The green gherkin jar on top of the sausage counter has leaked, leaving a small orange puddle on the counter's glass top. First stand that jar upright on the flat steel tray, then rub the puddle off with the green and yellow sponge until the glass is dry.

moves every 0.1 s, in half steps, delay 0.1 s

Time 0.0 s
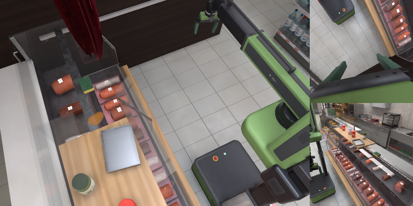C560 R573776543494600505401495487110e587710517

hold
R500504500
R500516500e500518500
R500536500e500534500
R500554500e499550502
R500570500e497558501
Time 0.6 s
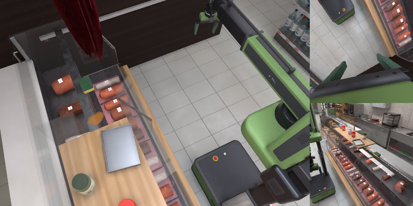C560 R574778543494600505401495487110e587712517

R500574500e497560501
R500574500e497560501
R500574500e499560502
R500572500e500560500
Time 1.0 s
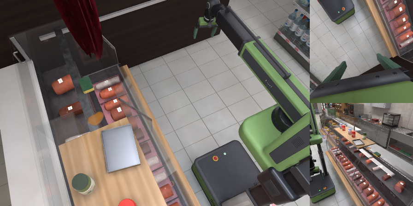C560 R574788543494600505401495487110e587721517

R500562500e500560500
R500546500e501546498
hold
hold
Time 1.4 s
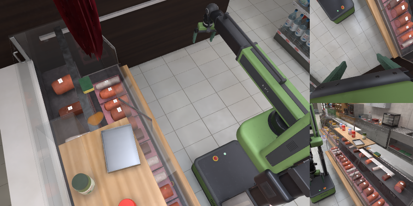C560 R573798543494600505401495487110e587732516

hold
hold
R485500477494504493500
R468502451487508489500
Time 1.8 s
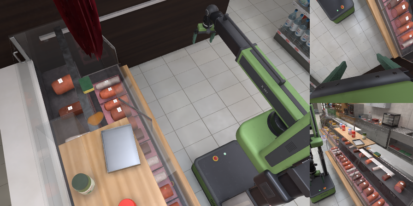C560 R574799543494600505401495487110e586732516

R446500419479514488500
R432498394471518491500
R423494379468522494500
R419490373467522498500
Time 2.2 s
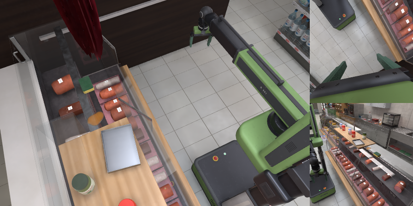C560 R567799532499600496400499494110e578732513

R416486370466522499500
R416484368465522501500
R418480369466524504500
R418476369466524504500
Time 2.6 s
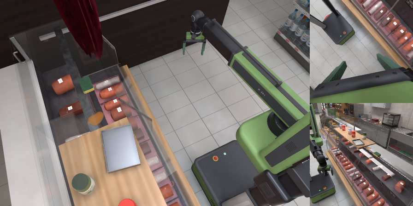C560 R553798512499598478400500506110e567732505

R418474369468524505500
R418472369467524507500
R418470369469524507500
R421468368471524508500
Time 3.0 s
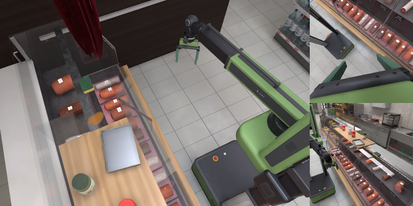C560 R540794491493593463402500519110e559732496

R419468367473524509500
R420466370473524509500
R420466370475524509500
R422464370475522509500
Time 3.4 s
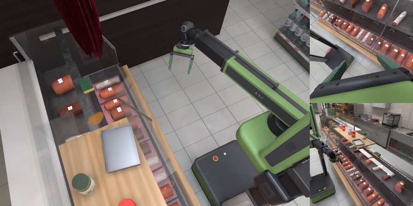C560 R526789468482585450406500534110e553732480

R423464369476522512500
R423462369478524513500
R425464369478524513500
R424464371480524512500
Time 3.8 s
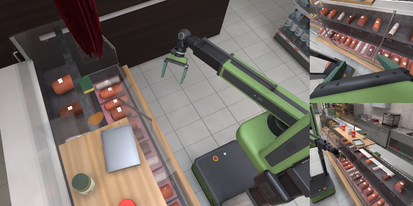C560 R514784447471577443411500545110e550732465

R426464372480524512500
R426464370482524512500
R426464370482524512500
R426466370484524513500
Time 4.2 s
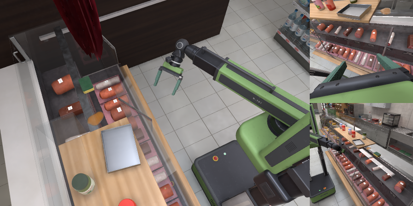C560 R502779427460570440417500556110e548732448

R428466371485524511500
R428468371487524512500
R428468371487524512500
R428468371489524513500
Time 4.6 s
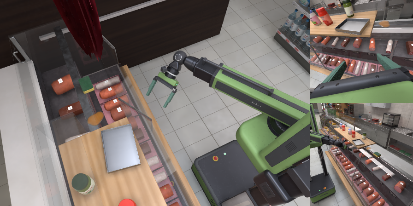C560 R491774406448563441425500566110e546732429

R430470372489522511500
R430472372491522512500
R431474370491522512500
R431474370492524510500
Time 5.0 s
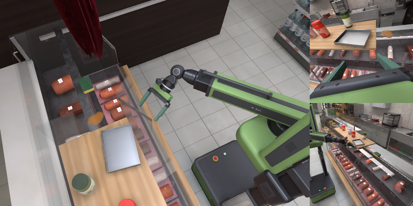C560 R479770385438556445434500575110e543732410

R433476370494524510500
R433478370494524510500
R435478371494522509500
R433480370494522509500
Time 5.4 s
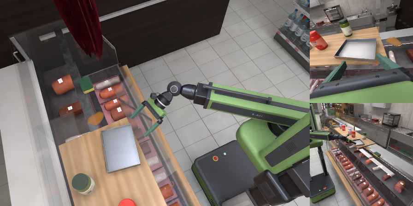C560 R469767365429552452444500583110e540732389

R433482370497522507500
R433484370497522507500
R435486371497522507500
R435486369498522506500
